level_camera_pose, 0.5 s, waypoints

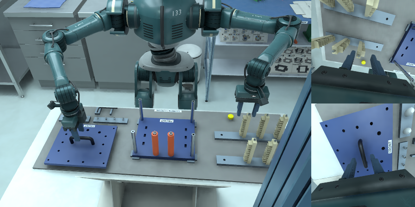R -339 803 723, 0 100 0, 9 0 100, 42. L 325 743 755, -1 100 0, -99 -1 11, 46. Base. Camera 901, -3 67 74, 100 4 0
R415701431500600500509500600042 L581686439499600500401499511046 B500500500

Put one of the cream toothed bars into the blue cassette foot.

L583697439499600499401499511046
